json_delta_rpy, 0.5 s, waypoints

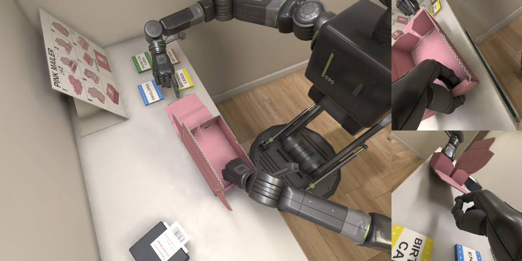R 519 -380 53, 12 41 -90, 25 87 43, 0, tips 33 78 95, 28 106 124, 6 40 64, -10 38 59, -22 38 55. L 507 38 19, 1 3 -100, 6 100 3, 5, tips 16 -35 124, 23 -55 124, 5 -55 123, -10 -43 54, -22 -42 51. Base. Camera 731 202 781, -23 -45 -86, -85 52 -5

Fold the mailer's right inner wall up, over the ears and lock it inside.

{"right": {"position": {"x": 0.9, "y": 42.8, "z": -28.3}, "rotation": {"roll": 7.7, "pitch": -2.3, "yaw": 6.1}, "thumb": {"thumb_x": 0.0, "thumb_y": -0.1, "thumb_z": -0.1}, "index": {"index_x": 0.5, "index_y": 4.7, "index_z": -3.2}, "middle": {"middle_x": 0.0, "middle_y": 0.0, "middle_z": 0.1}, "ring": {"ring_x": -0.1, "ring_y": -0.1, "ring_z": 0.5}, "little": {"little_x": 0.0, "little_y": 0.0, "little_z": 0.3}}, "left": {"position": {"x": -0.9, "y": -0.8, "z": -7.1}, "rotation": {"roll": 4.8, "pitch": 0.6, "yaw": 0.5}, "grip": 0.00, "thumb": {"thumb_x": 2.9, "thumb_y": -28.7, "thumb_z": -12.9}, "index": {"index_x": -1.3, "index_y": 9.5, "index_z": -3.9}, "middle": {"middle_x": -0.4, "middle_y": 7.7, "middle_z": -3.9}, "ring": {"ring_x": -0.2, "ring_y": 0.5, "ring_z": 1.7}, "little": {"little_x": 0.9, "little_y": 0.6, "little_z": 0.4}}, "base": {"forward": 0.3, "left": 0.1, "turn_left": 0.0}}
